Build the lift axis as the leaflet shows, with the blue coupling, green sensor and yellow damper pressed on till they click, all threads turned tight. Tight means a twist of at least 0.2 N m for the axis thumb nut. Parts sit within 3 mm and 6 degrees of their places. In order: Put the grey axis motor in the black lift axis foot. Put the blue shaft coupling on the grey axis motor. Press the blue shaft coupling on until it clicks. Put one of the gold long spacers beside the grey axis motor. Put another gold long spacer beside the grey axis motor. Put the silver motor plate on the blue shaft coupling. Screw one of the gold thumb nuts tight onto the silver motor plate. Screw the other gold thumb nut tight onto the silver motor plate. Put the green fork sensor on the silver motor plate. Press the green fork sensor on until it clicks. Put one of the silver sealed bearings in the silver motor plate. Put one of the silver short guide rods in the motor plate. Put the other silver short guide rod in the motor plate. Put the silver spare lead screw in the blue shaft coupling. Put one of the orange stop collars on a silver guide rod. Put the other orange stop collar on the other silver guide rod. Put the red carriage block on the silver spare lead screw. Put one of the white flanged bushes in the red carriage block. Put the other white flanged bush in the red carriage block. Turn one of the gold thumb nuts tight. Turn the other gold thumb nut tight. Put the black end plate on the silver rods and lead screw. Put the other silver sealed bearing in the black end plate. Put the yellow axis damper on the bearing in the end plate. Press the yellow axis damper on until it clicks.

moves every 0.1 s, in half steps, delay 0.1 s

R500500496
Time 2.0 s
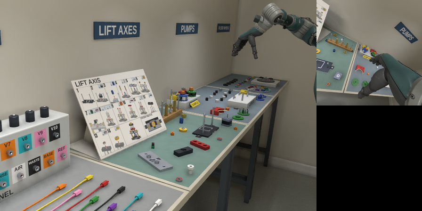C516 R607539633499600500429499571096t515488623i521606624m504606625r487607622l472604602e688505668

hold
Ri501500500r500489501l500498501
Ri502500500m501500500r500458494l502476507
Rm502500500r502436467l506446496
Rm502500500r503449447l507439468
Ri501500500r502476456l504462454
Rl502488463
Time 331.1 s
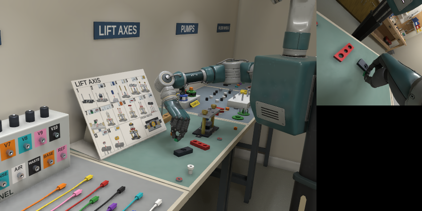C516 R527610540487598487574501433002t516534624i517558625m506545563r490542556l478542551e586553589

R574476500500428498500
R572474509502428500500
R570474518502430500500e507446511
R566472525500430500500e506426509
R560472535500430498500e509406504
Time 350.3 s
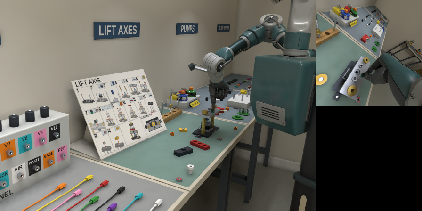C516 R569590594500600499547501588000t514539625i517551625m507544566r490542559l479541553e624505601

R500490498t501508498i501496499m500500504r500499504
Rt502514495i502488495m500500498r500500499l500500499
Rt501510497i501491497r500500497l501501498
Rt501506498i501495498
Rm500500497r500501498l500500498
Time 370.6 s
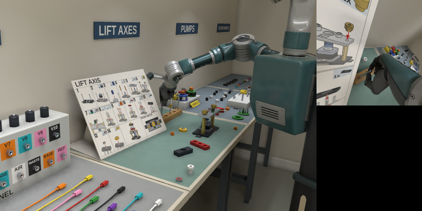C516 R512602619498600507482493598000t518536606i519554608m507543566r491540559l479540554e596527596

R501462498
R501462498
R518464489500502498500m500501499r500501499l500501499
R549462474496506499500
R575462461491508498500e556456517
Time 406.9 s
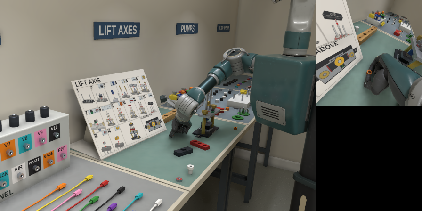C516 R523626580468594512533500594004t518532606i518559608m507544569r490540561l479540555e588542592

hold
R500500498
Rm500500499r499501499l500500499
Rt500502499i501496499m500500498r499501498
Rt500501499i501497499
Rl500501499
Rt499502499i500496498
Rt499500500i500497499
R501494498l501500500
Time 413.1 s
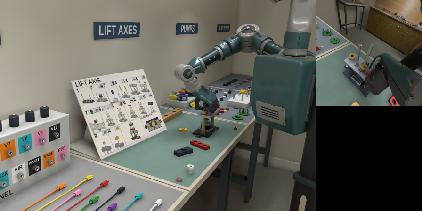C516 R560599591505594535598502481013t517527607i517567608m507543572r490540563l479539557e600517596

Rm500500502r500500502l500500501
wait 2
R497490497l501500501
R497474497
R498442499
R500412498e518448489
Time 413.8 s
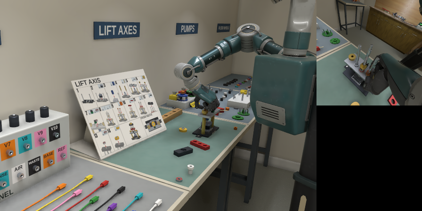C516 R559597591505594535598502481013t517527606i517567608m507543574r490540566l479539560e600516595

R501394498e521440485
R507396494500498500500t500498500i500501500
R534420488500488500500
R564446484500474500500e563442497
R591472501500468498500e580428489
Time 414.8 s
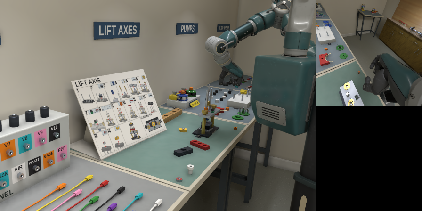C516 R586571597493594534599502514015t517525606i517568608m507543574r490540566l479539560e633491593

R556582526502468500500
R540596519501466498500
R528602512501466498500
R518606508500466500500e515580537
R513608503500468500500e518600541
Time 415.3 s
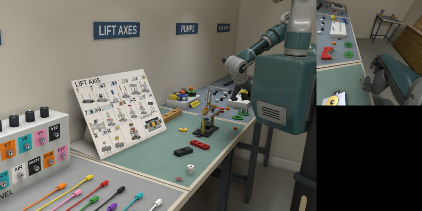C516 R600592604485594531590501543015t517525606i517568608m507543574r490540566l479539560e646503602

R511606502500468500500e523614536
R506586499502474500500e525598527
R502560500502480500500e522574515
R500532498
hold
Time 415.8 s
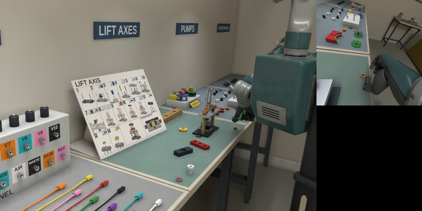C516 R602615605478594526577500564015t517525606i517568608m507544574r490540566l479539560e650527610

R497500497500500502500
hold
R500500498
R495514503e507522502
R490530509e505538505
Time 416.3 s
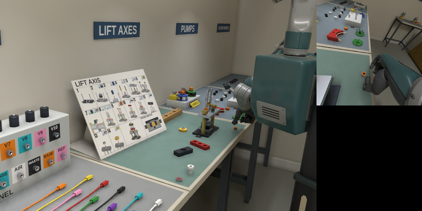C516 R602617605477594526576501565015t517525606i517568608m507544574r490540566l479539560e651529610

R490538511e499538504
R492534508e495526503
R493522504
R494512501
R498504499
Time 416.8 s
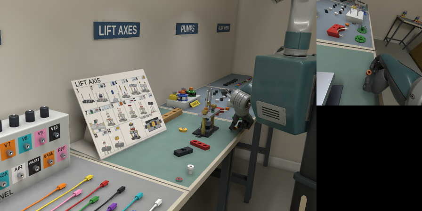C516 R600625608477594526576501565015t517525606i517568608m507544574r490540566l479539560e649537611

hold
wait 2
R500500498
Rt500505500i500495500
hold
Ri500495500
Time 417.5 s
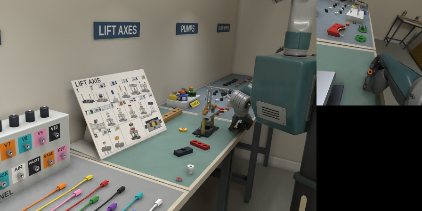C516 R599626608477594526576501565014t517526606i517567608m507543574r490540566l479539560e649537611

Rt500502500i500495500
Ri500495500
Rt500502500i500495500
Rt500503500i501495500
R499500496t500500499i500499499
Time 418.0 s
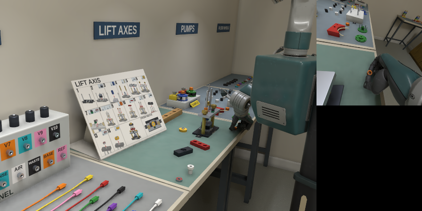C516 R599626608477594526576501565005t517531607i518560608m507543574r490540566l479539560e649537611

Rt501502498i501497498m500500498r500500498l500500498
Rt501503498m500500497r500500497
R500500498t501504499i501496499m500500497l501500497
Rt500503499m500500497r500500497l501500497
Ri500495498m500500497r500500497
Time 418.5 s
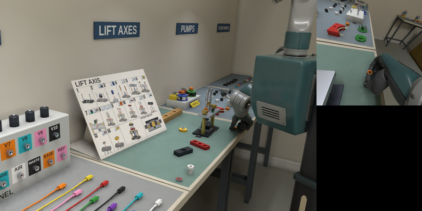C516 R599626608477594526576501565004t518532606i519559608m507544571r490540563l479539557e649537611

Rm500500497l500500498
R500502498m500500497r500500497l500500498
hold
R500500498m500500497r500501498l500501498
hold
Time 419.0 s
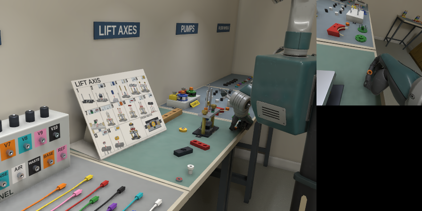C516 R599626608477594526576500565003t518533606i518559608m507544567r490540559l479539554e649537611

hold
Rm500501499r499501499l500501499
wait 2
R499494496
R499486496
R500480498
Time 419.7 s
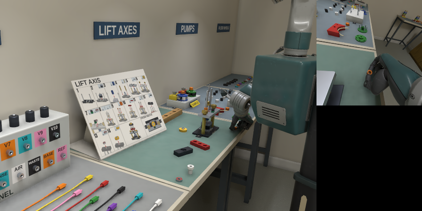C516 R599625608477594526576501565004t518533606i518559608m507545564r490542558l478541552e649537611

R500474498500496500500
R496448499500474500500e550474492
R490420500500450500500e588468483
R482408502500438500500e607474474
R470410505500434502500e605488466
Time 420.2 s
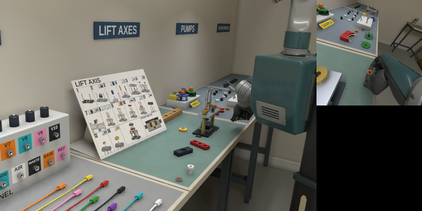C516 R598612608472594520559501581004t518533606i518559608m507545564r490542558l478541552e659532609

R454414507502434501500e589496468
R446418507502434500500e567490471
R439424503500434500500e545478475
R438426499500434500500
R436426491500434502500
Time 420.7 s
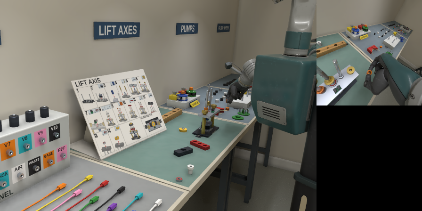C516 R585591609466594501505500600004t518533606i518559608m507545564r490542558l478541552e678527602

R436428483500436502500
R433432477500436502500
R434438475500436502500
R445460478500448502500e484480502
R461484483500462500500
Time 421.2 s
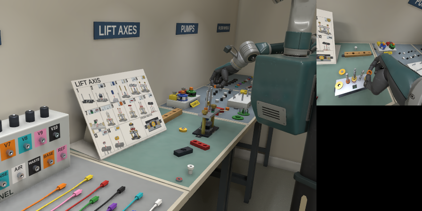C516 R569574604470594483451500587004t518533606i518559608m507545564r490542558l478541552e678521600

R479500489500480500500
hold
Rt498502499i501495497r500501499
R501500496500500500500
hold
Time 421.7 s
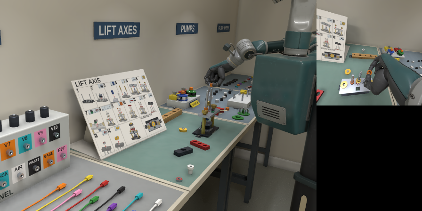C516 R565574603472594480440500580004t517533606i518559608m507545564r490542557l478541552e676519601

hold
hold
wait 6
R500504498498500500500
R501508498494500501500
R501512498
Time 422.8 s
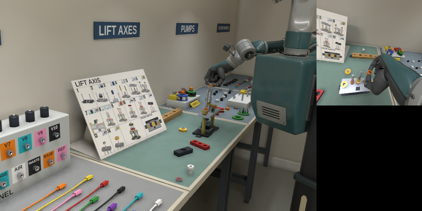C516 R565574603472594479440500580004t517533606i518559608m507545564r490542557l478541552e676519601

R501512498
R500510498
R500508498
R499506496
Rt501502499
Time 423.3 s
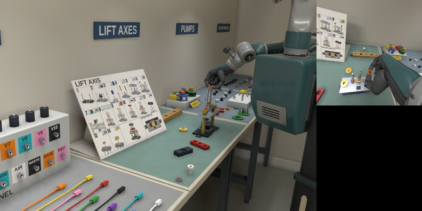C516 R565577603472593477440502580004t517533606i518559608m507545564r490542557l478541552e676521601

hold
hold
R500524498
R500550498
R500566498
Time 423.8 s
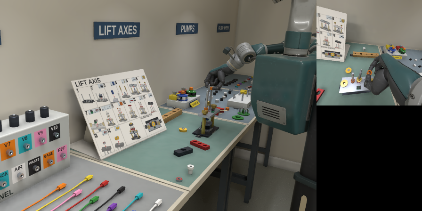C516 R565579603472593477440501580004t518533607i518559608m507545564r490542557l478541552e676522602

R499566496e492522508
R501566496
R501560496500500500500
R500542498
R500522498t500501499i501496498
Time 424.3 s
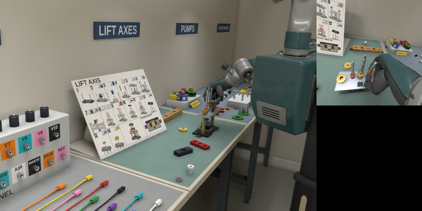C516 R566596603472593477440502580004t518533607i518559608m507545564r490542557l478541552e674528604

R500508498i500499500
Rt500499500i500501500
Rt500498500i500501500
Rt500497500i500502499
Rt500497500i500502499
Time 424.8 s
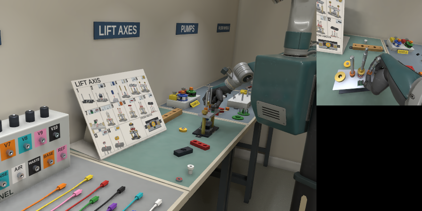C516 R566599603472593477440502580006t518532607i518560608m507545564r490542557l478541552e673530604

Rt500495501i499507500m500500502r500499501l500500501
R499498496t500497500i499505500m500499505r500498503
Rm500500506r501497504l501498506
Rm500500506r500499506
Rm500500505l500500503
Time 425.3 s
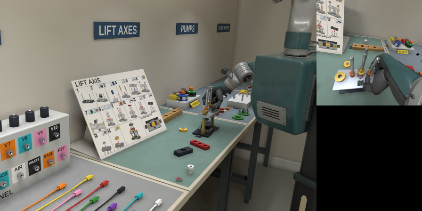C516 R566599603472593477440502580013t518527607i517566608m507544569r490540560l478540554e673530604

Rr500501503l500500502
Rr500500502l500500502
Rr500500502
hold
R499498496
R499490496
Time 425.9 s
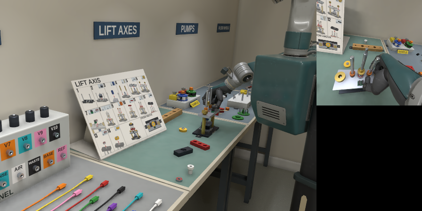C516 R566599603472593477440502580013t518527606i517566608m507544574r490540566l478539559e673530604

R499476496
R500444498
R499412496
R499394496e519454483
R499400496e510456483
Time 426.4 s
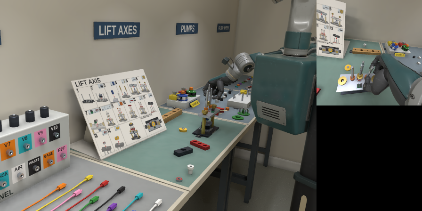C516 R566585603472593477440502580013t518527606i517566608m507544574r490540566l478539560e675526603

R499436496
R499476496
hold
R500500498
hold
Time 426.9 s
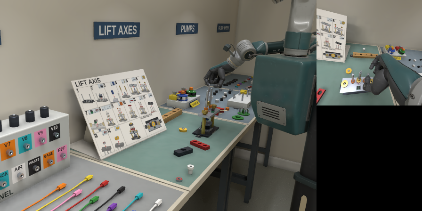C516 R566575603472593477440502580013t518527606i517566608m507544574r490540566l478539560e677520601

Rt500498504i500504506m499500505
Rt500488513i500516515m498503522
Rt499474518i502530517m498525543
Rt500468513i505530510m500548544
Rt499474504i503521501m501558528
Rt498487498i505510498m501537508
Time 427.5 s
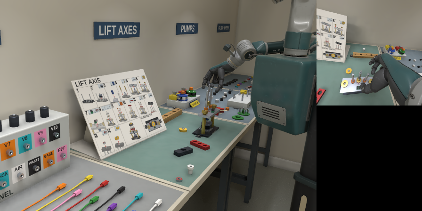C516 R566575603472593477440502580063t517503625i519596626m505565616r490540566l478539560e677520601

Rt498494498i503504499m501520500
hold
hold
hold
hold
hold
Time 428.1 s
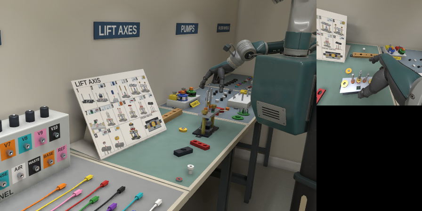C516 R566575603472593477440502580096t515488623i524606624m506606625r490540566l478539560e677520601

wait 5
R498480490t500508502i500498501m500497501
R495462479t500513501i500492501m500491500
R485462448t500516501i500489501m500487500
R476480417t500512500i500488500m500488500
R471500400t500512500i500489500m500488500e447466509
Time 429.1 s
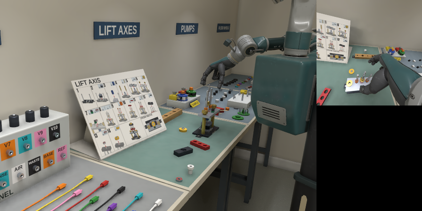C516 R564569596472593477440502580078t515502624i523596626m506596625r490540566l478539560e675517600

R473514397501504498500t500513500i500489500m500488500
R477522398502526493500t500512500i500488500m500488500
R480522402505548488500t500504500i500489500m500489500
R483518403507560486500t500502500i500495500m500495500
R485518405508562484500t500497500m500499500e301428445
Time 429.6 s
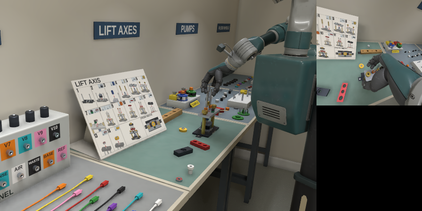C516 R558573571473595485459502591047t515516624i523578626m506578625r490540566l478539560e650505602

R490528408506564484500t500504500i500498500m500499500r500500499l500500499e305448426
R491540414504564483500t500501500m500498500r500500501l501500500
R493556428500564484500t500502500m500498500r500500501
R493572446498564484500t500506499i500496499m500496499r500500498l500500499e367558452
R493584463498564484500t500501500i500499500m500499500r500500499l500499500e389610486
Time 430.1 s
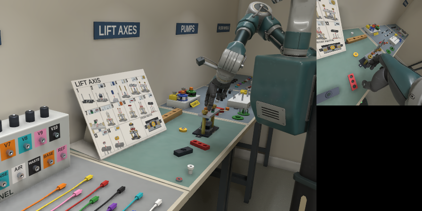C516 R555583551483598502514501599043t515518624i523576626m506576625r490540566l479539559e602496585

R493588473496562484500r500500501e416648510
R495590481492562485500r500500501l500500501e448662523
R499588488490560486500e475662525
R500574492493550489500e492634518
R501556496496536493500
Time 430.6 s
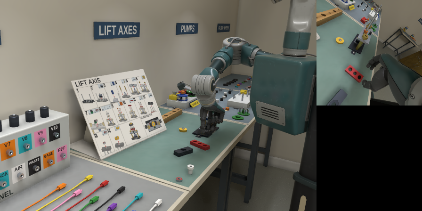C516 R554606546498600501564500577041t515519624i523575626m506575625r490540566l479539560e583530586

R501530498497520497500e506552507
Re505526505
hold
hold
R496518499500500502500e502524501
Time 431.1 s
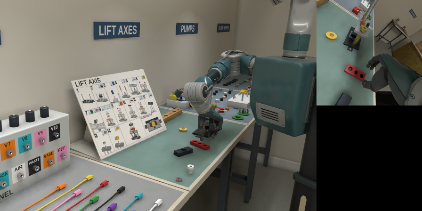C516 R555611546500600500573500568041t515519624i523575626m506575625r490540566l478539560e584544588

R494536499e504552501
R496542499e509566502
R500536498e508554500
R501526498
R501516498
